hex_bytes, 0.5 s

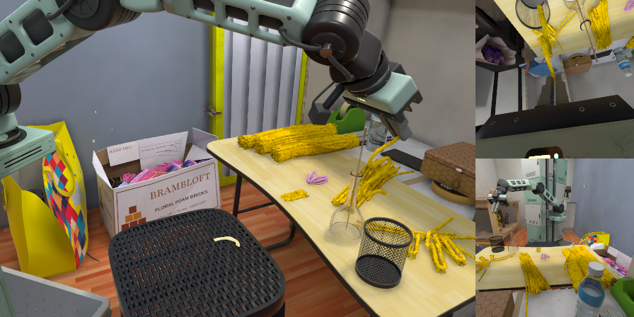R 268 201 543, 64 72 27, -41 2 91, 6. Camera 956, 1 43 90, 100 -3 0

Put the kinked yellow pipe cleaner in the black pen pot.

89870299287C7D58B5FFF
